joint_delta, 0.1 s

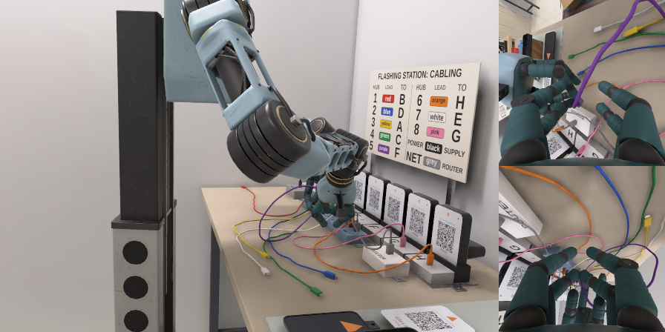R joints 23 43 -62 114 60 -57 -126, 334 -26 115, 0 57 -82, -100 0 0, 12, tips 19 -14 131, 19 14 131, -19 2 126, -19 -11 130. L joints 12 42 -49 115 71 -58 -33, 321 17 139, -6 -71 -70, -29 69 -67, 44, tips 19 30 131, 19 -30 131, -19 -29 131, -19 30 131. Torso joints 842. Base. Camera 148 -995 407, -1 98 -18, 100 2 3

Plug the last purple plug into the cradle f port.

R500500500500500500500501t500500500i500500500m500488492r500510496 L499527511523513501472499t500500500i500500500m500499500r500500500 B500500500
